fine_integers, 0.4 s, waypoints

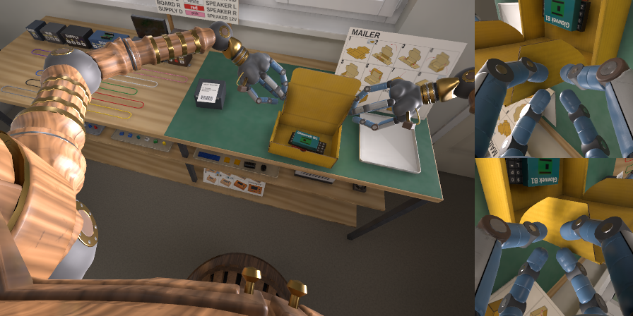R 739 -234 939, 4 77 -64, 73 42 54, 26, tips 0 -25 179, 25 0 179, -3 20 177, -24 0 179. L 752 36 938, -3 -76 -64, -69 49 -54, 26, tips 0 25 179, 24 1 178, -1 -21 177, -25 0 179. Base. Camera 104 17 1538, 50 14 -86, 26 -97 0
73935,-23417,93937,-10491,-23804,-11334,2569,0,-2488,17853,2466,-48,17858,-254,2042,17653,-2398,-24,17855,75163,3636,93826,9343,-24018,10984,2602,0,2463,17896,2402,115,17844,-132,-2099,17679,-2486,16,17895,0,0,0

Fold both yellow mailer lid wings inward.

69551,-22533,92937,-10501,-23788,-11308,3984,0,-2496,17853,2756,160,18003,528,3400,18254,-2489,-20,17859,70076,3293,92826,9274,-24005,10945,3712,0,2478,17900,2707,-324,17949,285,-3146,18187,-2494,16,17843,-3,-5,-1
